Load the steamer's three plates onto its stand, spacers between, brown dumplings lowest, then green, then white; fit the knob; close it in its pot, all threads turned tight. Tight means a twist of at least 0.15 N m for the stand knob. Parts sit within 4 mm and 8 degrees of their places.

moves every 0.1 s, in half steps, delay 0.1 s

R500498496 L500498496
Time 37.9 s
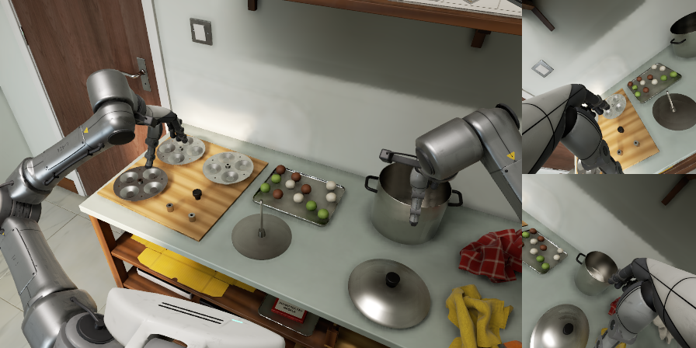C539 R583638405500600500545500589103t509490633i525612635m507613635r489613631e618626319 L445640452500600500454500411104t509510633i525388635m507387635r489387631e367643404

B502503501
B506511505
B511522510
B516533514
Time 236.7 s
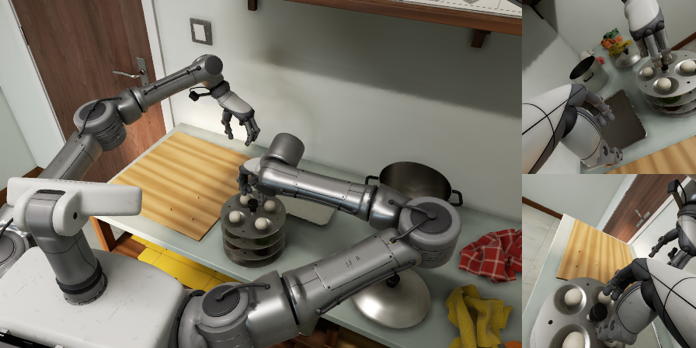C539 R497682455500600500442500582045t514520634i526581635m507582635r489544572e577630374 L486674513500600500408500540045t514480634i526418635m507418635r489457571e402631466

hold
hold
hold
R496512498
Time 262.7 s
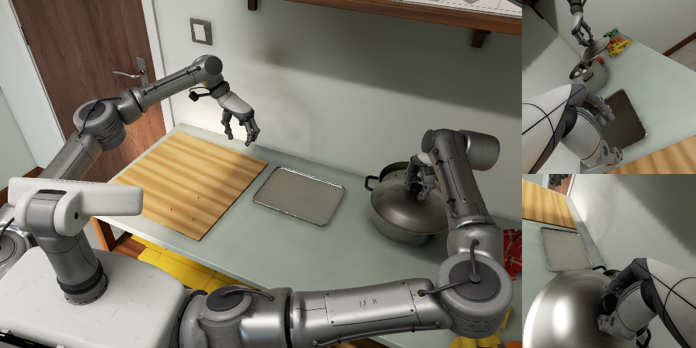C539 R605670448499600499482500598020t515531633i525568635m506566635r489546560e581628342 L486674513500600500408500540045t514480634i526418635m507418635r489457571e401631467

R540498598502524496500t499512497e490518612
R536498594500524496500t498512497e482514617
R529500577500520496500t498512497e479516603
R518510550502512496500t498512497i500494498e484514569
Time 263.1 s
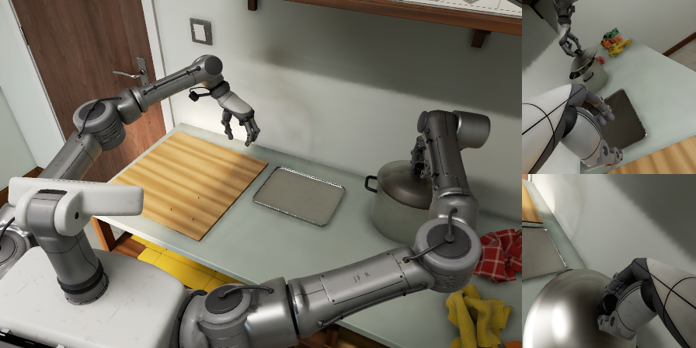C539 R614670470499600499500501600020t515531634i525568635m506566635r489546560e580632365 L486674513500600500408500540045t514480634i526418635m507418635r489457571e401631467

R510510523502506496500t498512497
R504504504t498512497
Rt498512497
Rt498512497
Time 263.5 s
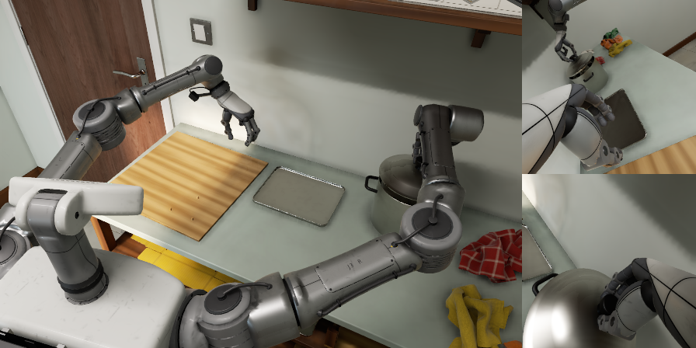C539 R617672477500600500506500600020t515531634i526568635m506566635r489546560e578634374 L486674513500600500408500540045t514480634i526418635m507418635r489457571e401631467

Rt498512497
Rt498512497
Rt497512497
Rt497512497
R494494497t497512497
Rt497512497
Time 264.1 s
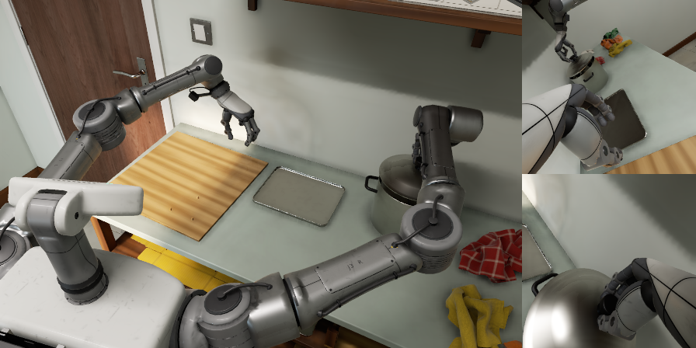C539 R617672477500600500506500600020t515531634i526568635m506566635r489546560e578634374 L486674513500600500408500540045t514480634i526418635m507418635r489457571e401631467

Rt497512497
Rt497512497
R496498498t497512497
R496508496t497512497
R496518496500500498500t497512497
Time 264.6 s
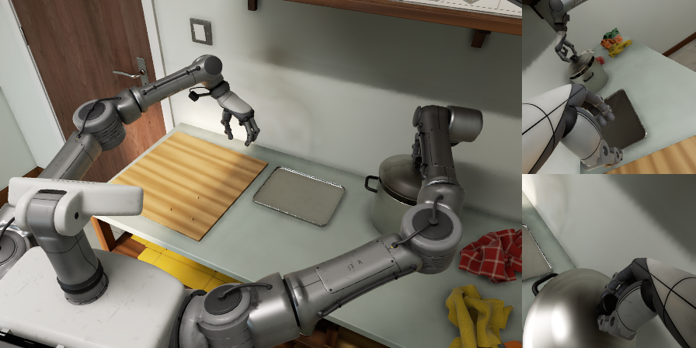C539 R617673477500600500506500600020t515531634i526568635m506566635r489546560e578634373 L486674513500600500408500540045t514480634i526418635m507418635r489457571e401631467

R496518496t497512497
R498514498500500498500t497512497
R496510498t497512497
R496510498t497512497
